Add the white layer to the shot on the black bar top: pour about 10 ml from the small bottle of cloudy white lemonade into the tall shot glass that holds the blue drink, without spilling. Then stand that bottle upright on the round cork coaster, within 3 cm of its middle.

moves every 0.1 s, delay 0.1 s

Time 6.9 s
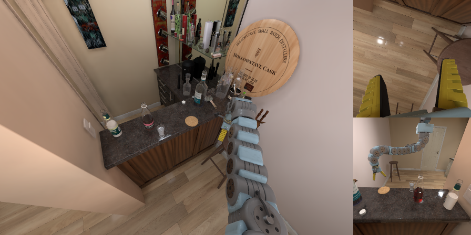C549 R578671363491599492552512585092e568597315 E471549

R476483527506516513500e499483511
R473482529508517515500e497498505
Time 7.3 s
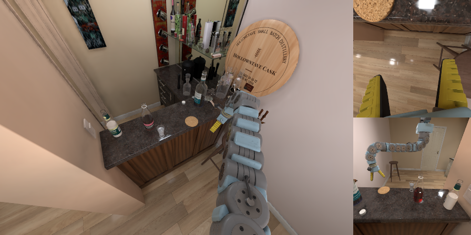C549 R567664375470595506567517572092e566594318 E471549

R477490517507510510500
R477491515508509509500e493527490
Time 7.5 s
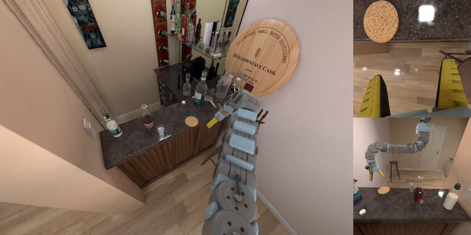C549 R562661379464593513572518567092e566599316 E471549

R476493512509508507500e487532486
R475495507509508505500e486532484
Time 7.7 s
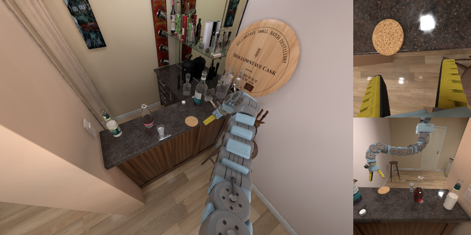C549 R556658382460589521575519563092e563605314 E471549

R475493507509508504500e487529480
R468492506511508504500e486529479
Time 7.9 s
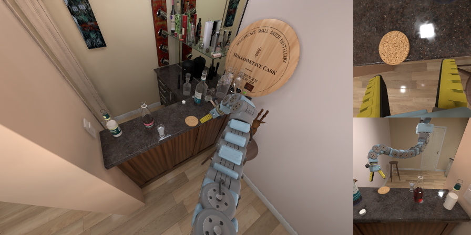C549 R552656384459586530578517560092e560611310 E471549

R464492504512509504500e485529473
R460490503513509503500
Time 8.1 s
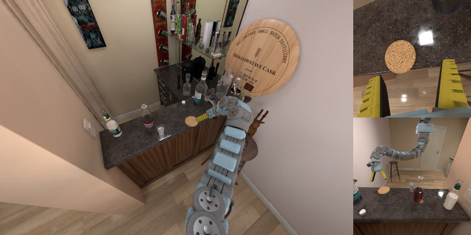C549 R544654385458582540582515556092e556617304 E471549

R455487502513509502500
R448486501513508501500
